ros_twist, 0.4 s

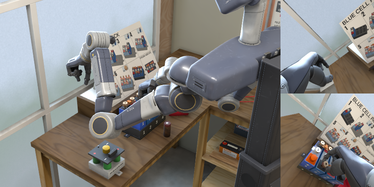R 475 60 148, 0 0 -100, 96 28 0, 0, tips 5 37 124, 27 57 125, 7 44 68, -10 42 61, -22 41 55. L 547 334 324, 0 0 -100, -97 -26 0, 14, tips 15 -26 125, 15 -67 125, 6 -44 74, -10 -40 66, -22 -39 59. Base. Camera -666 954 1085, 68 -51 -52, -60 -80 1

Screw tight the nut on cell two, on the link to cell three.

right_twist: {linear: {x: 0.000, y: 0.000, z: 0.000}, angular: {x: 0.00, y: 0.00, z: 0.00}}
right_gripper: {position: 0.000}
right_thumb: {thumb_x: 0.008, thumb_y: 0.000, thumb_z: -0.006}
right_index: {index_x: -0.010, index_y: 0.003, index_z: -0.001}
right_middle: {middle_x: 0.000, middle_y: 0.000, middle_z: 0.000}
right_ring: {ring_x: 0.000, ring_y: 0.000, ring_z: 0.000}
right_little: {little_x: 0.000, little_y: 0.000, little_z: 0.000}
left_twist: {linear: {x: 0.000, y: 0.000, z: 0.000}, angular: {x: 0.00, y: 0.00, z: 0.00}}
left_gripper: {position: 0.014}
left_thumb: {thumb_x: 0.000, thumb_y: 0.000, thumb_z: 0.000}
left_index: {index_x: 0.000, index_y: 0.000, index_z: 0.000}
left_middle: {middle_x: 0.000, middle_y: 0.000, middle_z: 0.000}
left_ring: {ring_x: 0.000, ring_y: 0.000, ring_z: 0.000}
left_little: {little_x: 0.000, little_y: 0.000, little_z: 0.000}
cmd_vel: {linear: {x: 0.000, y: 0.000}, angular: {z: 0.000}}
